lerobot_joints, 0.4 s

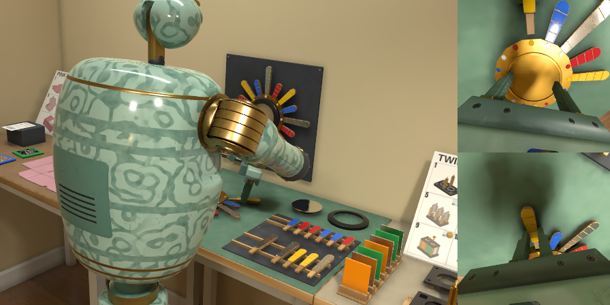R joints 68 2 -70 59 99 -101 -41, 516 31 19, -14 21 -97, -83 -55 0, 17. L joints 98 30 -120 104 101 -72 23, 443 142 28, 0 0 -100, -96 -29 0, 81. Torso joints 302. Base. Camera -728 -812 667, 76 56 -31, 60 -80 5
{"right_j1.pos": 67.7, "right_j2.pos": 1.8, "right_j3.pos": -69.6, "right_j4.pos": 58.8, "right_j5.pos": 99.4, "right_j6.pos": -101.4, "right_j7.pos": -41.1, "right_grip.pos": 16, "left_j1.pos": 98.5, "left_j2.pos": 30.1, "left_j3.pos": -120.2, "left_j4.pos": 104.4, "left_j5.pos": 101.5, "left_j6.pos": -71.8, "left_j7.pos": 23.5, "left_grip.pos": 73, "t1.pos": 301.5, "forward.pos": 0.0, "left.pos": 0.0, "turn_left.pos": 0.0}

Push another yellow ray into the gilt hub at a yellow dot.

{"right_j1.pos": 67.4, "right_j2.pos": 0.8, "right_j3.pos": -70.1, "right_j4.pos": 59.4, "right_j5.pos": 98.6, "right_j6.pos": -100.9, "right_j7.pos": -39.8, "right_grip.pos": 0, "left_j1.pos": 98.5, "left_j2.pos": 29.9, "left_j3.pos": -120.4, "left_j4.pos": 104.3, "left_j5.pos": 101.4, "left_j6.pos": -72.1, "left_j7.pos": 23.6, "left_grip.pos": 79, "t1.pos": 301.5, "forward.pos": 0.0, "left.pos": 0.0, "turn_left.pos": 0.0}
